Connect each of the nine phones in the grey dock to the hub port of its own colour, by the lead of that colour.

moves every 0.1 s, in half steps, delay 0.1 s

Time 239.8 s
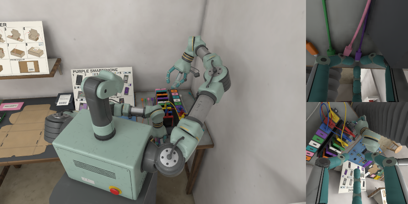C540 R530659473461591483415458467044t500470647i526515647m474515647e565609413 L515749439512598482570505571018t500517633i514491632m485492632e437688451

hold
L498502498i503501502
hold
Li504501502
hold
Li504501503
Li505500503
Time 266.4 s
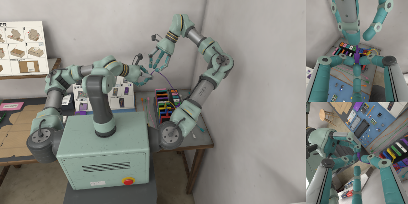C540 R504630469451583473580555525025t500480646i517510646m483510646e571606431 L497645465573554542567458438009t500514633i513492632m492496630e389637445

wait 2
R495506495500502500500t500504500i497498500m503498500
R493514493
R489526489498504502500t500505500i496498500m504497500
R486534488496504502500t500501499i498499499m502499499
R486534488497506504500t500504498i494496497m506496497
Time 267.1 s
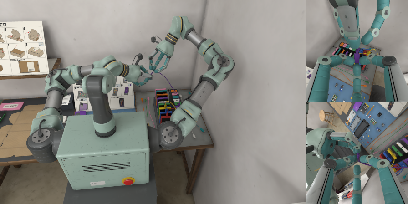C540 R503633468451583473580555523017t500484646i514508646m486508646e572607431 L497645465573554542567458438009t500514633i513492632m492496630e389637445

R489528489496504502500t500501500i499499500m501499500
R491518491t500504499i496497498m504498498
Rt500505498i494496497m506496497
Rt500498501i502501501m498501501
Rt500499501i500500501m500500501
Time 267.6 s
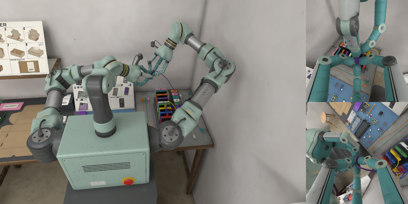C540 R502637467449582473580557520004t500489644i508505643m492505643e574611432 L497645465573554542567458438009t500514633i513492632m492496630e389637445

Rt500502499i497498499m503499499
Rt500507497i492496496m508496496
Rt500501501i501501502m499500502
Rt500500503i504503503m495503503
Rt500500502
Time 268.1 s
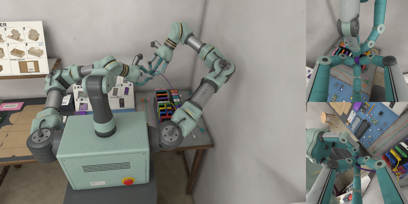C540 R502638467449582473580557520004t500490645i509505645m492505645e575611432 L497645465573554542567458439009t500514633i513492632m492496630e389637445

Rt500503501
Rt500505500
Rt500505500
Rt500501499i498499499m501499499 Lt500496497i496505496m501500499
Rt500504498i493496497m506496498 Lt500495497i495505496m502501499
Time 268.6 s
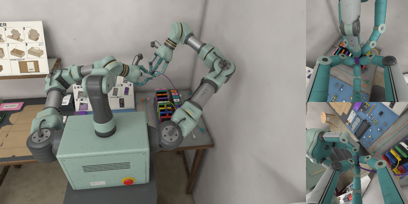C540 R502637467449582473580557520007t500494647i512507647m488507647e575611432 L497645465573554542567458438009t500514633i513492632m492496630e389637445

Rt500507496i489494494m510494495
Ri489494494m510494495 Lt500497498i497504498m499499501
Rt500504497i493496496m505497497 Lm498499501
Rt500503498i494497497m504498498
Rt500504498i493496497m505497498
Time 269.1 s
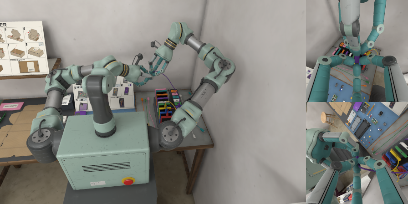C540 R502638467449582473580557520000t500495646i509505646m492504645e575611432 L497645465573554542567458438009t500514633i512492632m492495630e389637445

Rt500502499i496498498m502499499
hold
Rt500503499
Lt500497498i498503498
Ri495497498 Lt500499499i499501499
Rt500503498m503498498 Lt500501500i501500500
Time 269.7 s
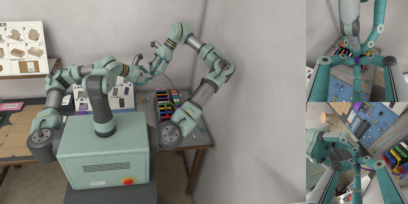C540 R502637467449582473580557520000t500495646i509505646m492505645e575611432 L497645465573554542567458438010t500514633i512492632m492495630e389637445

Lt500502500i502499500m498499500
Rt500504498m504498498 Lt500504500i504498500m496498500
Rt500503499i496498498m502498499 Lt500504500
Li502499500m497498500
hold
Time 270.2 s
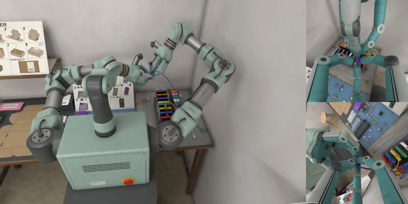C540 R502637467449582473580557520000t500495646i508505646m493505645e575611432 L497645465573554542567458439016t500518633i515491632m489494630e389637445

Lm497498501
Lm497498502
Lm497498502
Lm498499502
R498496498 Lm498499501
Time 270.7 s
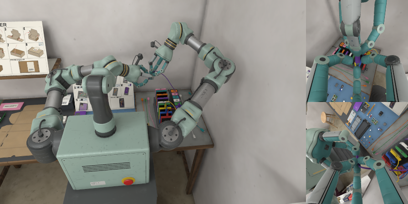C540 R502637467449582473580557520000t500495646i508505646m493505645e575611432 L497645465573554542567458439021t500519633i516491632m485491631e389637445

R502490500m502498499
R508480503500502500500
R519470510500506498500 L495498495500498500500
R527466519498516496500t500503498 L491502493496494500500
R530482527495534489500e497480492 L476512487488484503500
R527506535490554483500 L459522481479472507500
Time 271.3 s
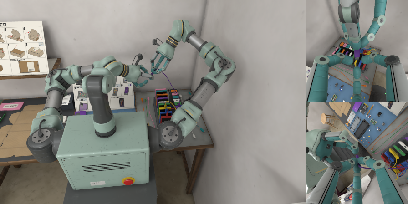C540 R504634469449582474581556518000t500495646i508505646m493505645e574610431 L497645465572554542567458439022t500520633i516491632m484490632e389637445

R523530539485572476500 L438536474467458510500
R520544544483584474500 L423544467459448513500
R518552544482590472500 L415550464455442514500
R516556546482592470500i496498498 L411554465454438516500
R516558546482592470500 L411554465452438516500
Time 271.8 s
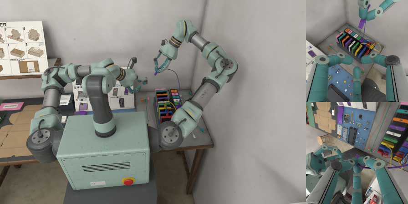C540 R509639478452587488586544475000t500495646i508505646m493504645e576609429 L486652461557567547582453468022t500520633i516491632m484490632e386632444

R514558547482592470500 L411556465452438516500
R514558547482592470500 L409556465452438516500
R514556549482592470500 L409556465452438518500e486508498
R514556549482594470500 L409556465452436518500e482516498
R514556549484594470500 L409556465450436516500e481522496
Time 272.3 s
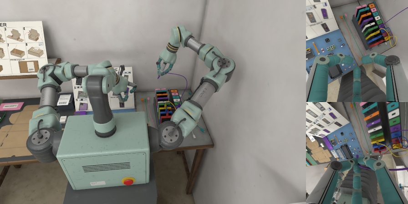C540 R513651488468595502562522424000t500495646i508505646m493504645e574609432 L468664455531586540589459519022t500520633i516491632m484490632e383629443

R514558549484594470500 L409556465452436516500
R514558549484592470500 L409556467452438516500
R514558551482592470500e426500550 L411556467452440516500
R514560549482590472500 L416552470456444516500
R513568543485580474500 L430542475463454513500
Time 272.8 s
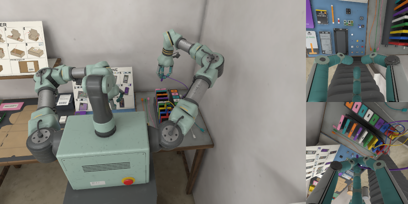C540 R517663498490599503508504400000t500495646i508505646m493504645e564609439 L450676448508598518575482564022t500520633i516491632m484490632e378634442

R510576535489566479500 L449532480473466509500
R507594521492544485500 L470518488485478506500
R505606509497526492500
R504610501 L495500495
R502602498
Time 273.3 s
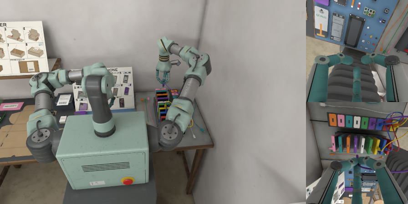C540 R519679505503600496467497406000t500495646i508505646m493504645e555615446 L440682444500600500558500581022t500520633i516491632m484490632e373639440

R500578496
R498552496
R498526496
hold
hold
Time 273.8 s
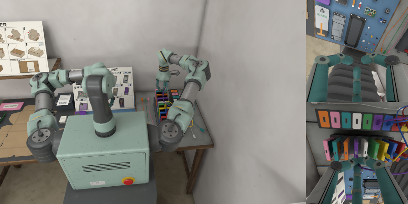C540 R519694505503600496465498406000t500495646i508505646m493504645e556623448 L440682444500600500558500582022t500520633i516491632m484490632e373639440

hold
hold
hold
R496502500499516490500
R494504503500530484500
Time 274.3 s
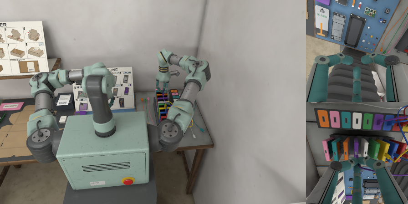C540 R519695505503600497465498406000t500495646i508505646m493504645e556623448 L440682444500600500558500582022t500520633i516491632m484490632e373639440

R492506503500534482500
R494504503500528486500
hold
hold
hold
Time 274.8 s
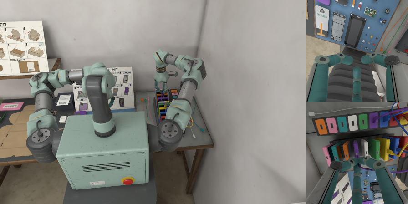C540 R519696506512599495450501414000t500495646i508505646m493504645e551623451 L440682444500600500558500582022t500520633i516491632m484490632e373639440

hold
R501504496500484504500
R503510496499468510500
R501514494500466512500
R499516494499474510500
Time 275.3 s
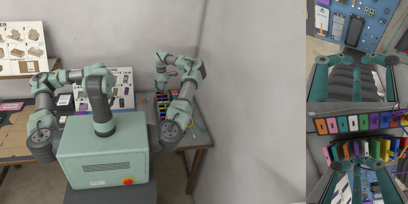C540 R519697506511599495454501411000t500495646i508505646m493504645e552624451 L440682444500600500558500582022t500520633i516491632m484490632e373639440

R497516494
R498516496
R498514496
R500514496i495497498m503498499
Rt500504498i494497497m504498498
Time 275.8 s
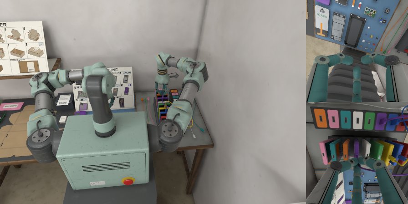C540 R519700505507600496464499407000t500495646i508505646m493504645e554626450 L440682444500600500558500582022t500520633i516491632m484490632e373639440

R502512498t500505497i493496496m505497497
Rt500506497i492495496m506496497
Rt500507497i491495495m507496496
Rt500508496i490494494m508495495
hold
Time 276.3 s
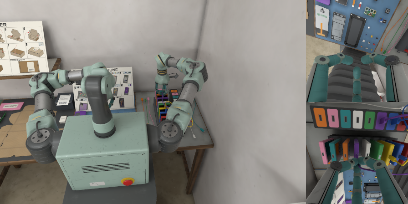C540 R519700505506600496464499407000t500495646i508505645m493504645e554626450 L440682444500600500558500582022t500520633i516491632m484490632e373639440

hold
R504516498
R506522497
R508524497i490494495
R508526497
hold
